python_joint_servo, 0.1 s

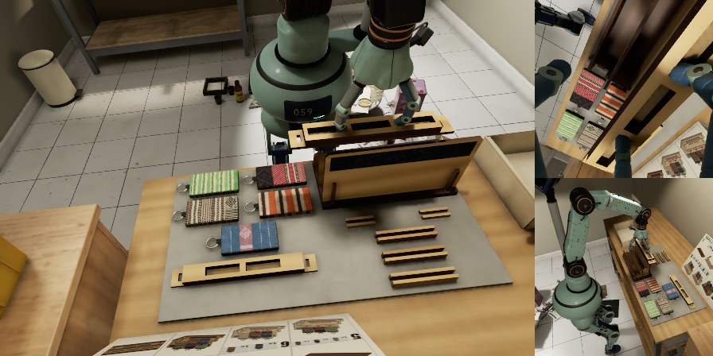R joints -7 10 106 -1 64 8, 399 47 233, -12 -1 -99, 99 -1 -12, 101, tips 0 -63 147, 48 27 146, -50 27 146. Torso joints 285. Base. Camera 845 -143 612, -65 -1 -76, 9 99 -8
arm.servo_j([-0.117, 0.167, 1.852, -0.012, 1.118, 0.135])
arm.gripper.move(0.101)
arm.move_thumb(0.000, -0.063, 0.147)
arm.move_index(0.048, 0.027, 0.146)
arm.move_middle(-0.050, 0.027, 0.146)
torso.move(0.285)
base.move(0.000, 0.000, 0.000)

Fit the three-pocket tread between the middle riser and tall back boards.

arm.servo_j([-0.226, 0.161, 1.928, -0.005, 1.056, 0.241])
arm.gripper.move(0.086)
arm.move_index(0.030, 0.025, 0.145)
arm.move_middle(-0.034, 0.025, 0.145)
